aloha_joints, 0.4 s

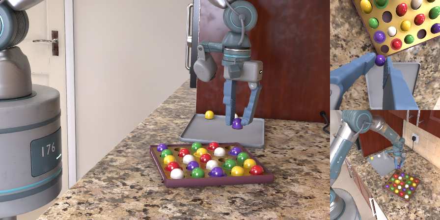R joints -13 40 97 0 43 -64, 593 133 79, -1 0 -100, -97 22 1, 25. Torso joints 285. Camera 727 -976 361, -26 94 -23, 96 27 2
[-0.229, 0.706, 1.694, 0.008, 0.744, -1.121, 0.27, 0.285]

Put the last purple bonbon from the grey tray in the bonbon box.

[-0.074, 0.681, 1.774, 0.001, 0.696, -1.185, 0.27, 0.285]
